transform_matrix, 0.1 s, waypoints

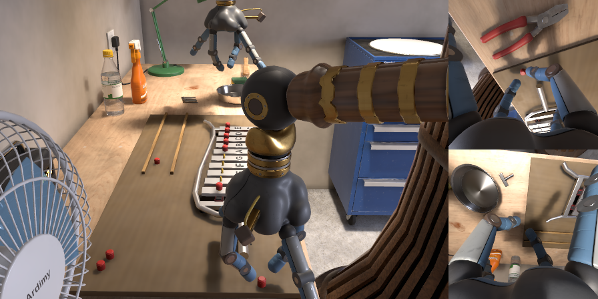R 547 -332 179, 0 0 -100, 65 76 0, 23, tips 0 -21 179, 143 0 160, 0 21 179, -145 0 158. L 479 442 50, 0 -1 -100, 90 44 0, 24, tips 0 22 179, 146 0 157, 0 -22 179, -143 0 160. Base. Camera 534 932 499, 1 -90 -44, -100 -1 0
right matrix: -0.762 0.648 -0.003 0.547 0.648 0.762 0.002 -0.332 0.004 0.000 -1.000 0.179; gripper: 0.023; thumb: 0.000 -0.021 0.179; index: 0.143 0.000 0.160; middle: 0.000 0.021 0.179; ring: -0.145 0.000 0.158
left matrix: -0.437 0.899 0.001 0.479 0.899 0.437 -0.006 0.442 -0.006 -0.002 -1.000 0.050; gripper: 0.024; thumb: 0.000 0.022 0.179; index: 0.146 0.000 0.157; middle: 0.000 -0.022 0.179; ring: -0.143 0.000 0.160
base: 0.000 0.000 0.000

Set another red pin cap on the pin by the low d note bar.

right matrix: -0.763 0.646 -0.010 0.547 0.646 0.763 0.007 -0.333 0.013 -0.001 -1.000 0.179; index: 0.147 0.000 0.156
left matrix: -0.437 0.900 0.004 0.479 0.900 0.437 0.005 0.442 0.003 0.006 -1.000 0.034; gripper: 0.025; ring: -0.147 0.000 0.156
